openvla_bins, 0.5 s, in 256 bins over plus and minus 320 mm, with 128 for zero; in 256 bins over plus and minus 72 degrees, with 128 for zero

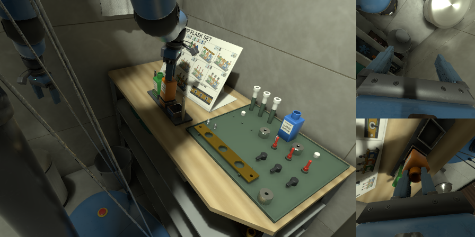R -34 -182 911, -14 76 63, -27 58 -77, 26. L -592 -94 992, -2 79 61, -92 -26 31, 94. Base. Camera 1290, 2 -79 -61

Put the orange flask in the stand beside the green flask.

130 130 129 128 128 129 44 128 128 128 128 128 128 255 128 128 128
